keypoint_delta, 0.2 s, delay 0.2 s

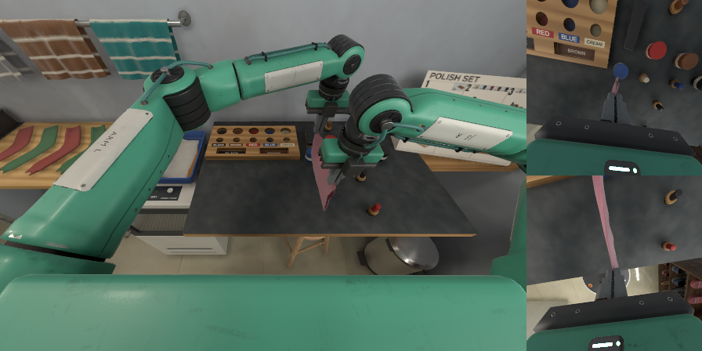R 179 360 267, 0 100 5, 100 0 0, 3. L 180 361 472, -1 100 5, 100 1 0, 2. Base. Head 0 52. Camera 1390, 0 79 61, 100 0 0

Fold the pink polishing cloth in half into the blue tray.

R501500500496501500505501500 L502500500494501500503501500 B500509500
